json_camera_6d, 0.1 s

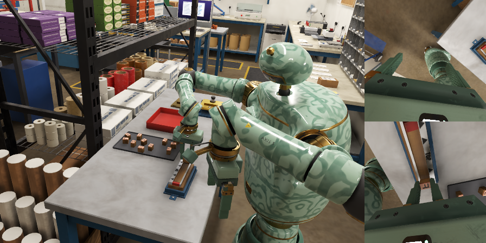R 17 142 1174, -6 90 43, -95 -18 24, 25. L 87 184 721, -6 90 44, -14 -44 89, 110. Base. Camera 721, 6 -90 -44
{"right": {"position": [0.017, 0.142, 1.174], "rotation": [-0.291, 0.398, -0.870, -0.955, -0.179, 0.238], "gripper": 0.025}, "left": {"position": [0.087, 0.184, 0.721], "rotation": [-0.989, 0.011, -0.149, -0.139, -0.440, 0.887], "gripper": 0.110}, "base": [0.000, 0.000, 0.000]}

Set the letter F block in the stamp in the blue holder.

{"right": {"position": [0.017, 0.144, 1.177], "rotation": [-0.291, 0.398, -0.870, -0.955, -0.179, 0.238], "gripper": 0.000}, "left": {"position": [0.087, 0.184, 0.721], "rotation": [-0.989, 0.010, -0.150, -0.139, -0.440, 0.887], "gripper": 0.110}, "base": [0.000, 0.000, 0.000]}
